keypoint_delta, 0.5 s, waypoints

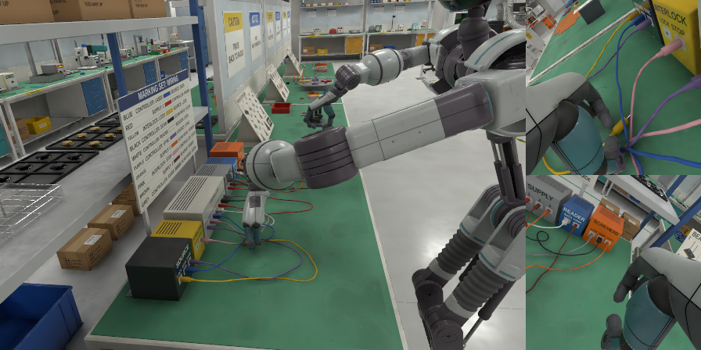R 228 485 1590, 0 100 0, -96 0 29, 10, tips 24 36 133, 26 80 135, 9 54 93. L -62 673 989, 1 100 0, 3 0 100, 5, tips 25 -41 132, 27 -77 134, 8 -54 91. Base. Camera 675, -2 40 92, 100 5 0

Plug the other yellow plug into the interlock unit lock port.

R500500500505500498496500501t500500500i500500500m500500500 L500503500500501504500501496t499503502i500499501m500500501 B500500500
